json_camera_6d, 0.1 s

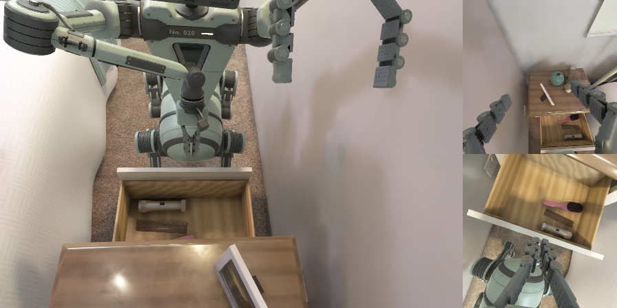R -122 -8 899, -10 78 62, -97 7 -25, 7. L 114 -75 327, -3 98 20, -96 2 -27, 116. Camera 1445, 12 -53 -84
{"right": {"position": [-0.122, -0.008, 0.899], "rotation": [0.234, 0.625, -0.745, -0.967, 0.069, -0.246], "gripper": 0.007}, "left": {"position": [0.114, -0.075, 0.327], "rotation": [0.264, 0.198, -0.944, -0.964, 0.019, -0.265], "gripper": 0.116}}

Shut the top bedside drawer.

{"right": {"position": [-0.145, -0.006, 0.943], "rotation": [0.181, 0.647, -0.741, -0.978, 0.039, -0.205], "gripper": 0.000}, "left": {"position": [0.115, -0.075, 0.327], "rotation": [0.264, 0.198, -0.944, -0.964, 0.020, -0.265], "gripper": 0.116}}
